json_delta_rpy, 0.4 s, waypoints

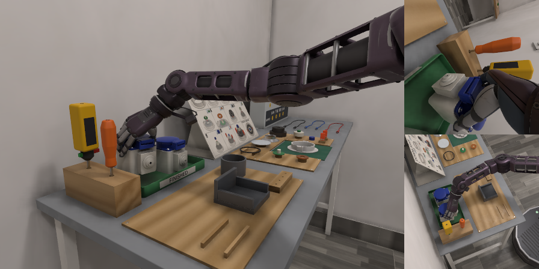R 621 -440 95, 45 -35 -82, 50 86 -10, 79, tips 12 -8 104, 18 86 105, 3 81 106, -10 80 103, -23 79 90. Base. Camera 268 138 283, 28 -93 -23, -96 -29 0

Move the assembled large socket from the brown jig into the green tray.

{"arm": {"position": {"x": -0.6, "y": 0.2, "z": -16.5}, "grip": 0.78, "thumb": {"thumb_x": 0.0, "thumb_y": 44.0, "thumb_z": 0.0}, "index": {"index_x": 0.0, "index_y": -18.0, "index_z": 3.0}, "middle": {"middle_x": 0.0, "middle_y": -18.0, "middle_z": -2.0}, "ring": {"ring_x": 0.0, "ring_y": -6.0, "ring_z": 0.0}, "little": {"little_x": 0.0, "little_y": -3.0, "little_z": 1.0}}, "base": {"forward": -0.1, "left": 0.0, "turn_left": 0.0}}
